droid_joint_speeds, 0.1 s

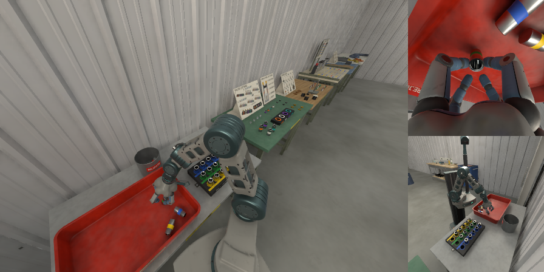R joints 45 -86 19 126 -13 17 -73, 429 195 872, 10 36 -93, -50 82 27, 34, tips 0 -30 157, 32 0 158, 0 23 154, -24 0 154. Torso joints 577. Base. Camera 19 130 1561, 72 -31 -63, -39 -92 0

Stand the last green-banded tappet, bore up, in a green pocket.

[0.19, 0.02, -0.35, 0.08, -0.26, 0.00, -0.05, 0.88, 0.000, 0.000, 0.000, 0.000, 0.000, 0.000, 0.000, 0.000, 0.000, 0.000, 0.000, 0.000, 0.000, 0.000, 0.000, 0.00]
